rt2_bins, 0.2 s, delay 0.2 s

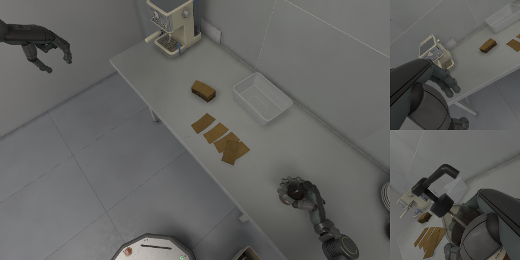R 484 -561 85, 43 88 -21, 90 -44 -1, 18, tips 17 29 146, 24 70 147, 5 59 147, -14 71 144, -33 105 130. L 763 269 370, 0 0 -100, -76 65 0, 50, tips 18 -22 148, 28 -90 150, 8 -90 149, -12 -48 79, -25 -46 71. Camera 260 -273 900, 47 7 -88, 9 -100 -3

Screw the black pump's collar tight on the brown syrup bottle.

0 128 128 128 129 128 128 219 125 112 131 128 136 130 128 131 129 128 130 129 128 128 128 128 128 128 128 128 128 143 128 128 128 128 128 128 128 128 128 128 128 128 128 128 128
